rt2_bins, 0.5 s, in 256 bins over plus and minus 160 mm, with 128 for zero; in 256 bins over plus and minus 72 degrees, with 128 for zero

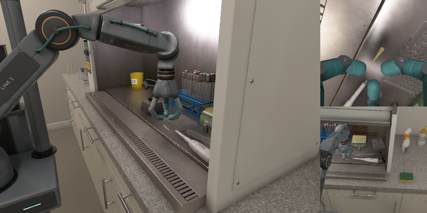R 194 576 42, 0 0 -100, 4 100 0, 23, tips 0 -20 133, 17 10 132, -17 10 132. Camera 777 222 323, -82 47 -32, 50 87 -1

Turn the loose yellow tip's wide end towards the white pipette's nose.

0 125 130 112 128 128 128 214 128 128 128 128 128 128 128 128 128
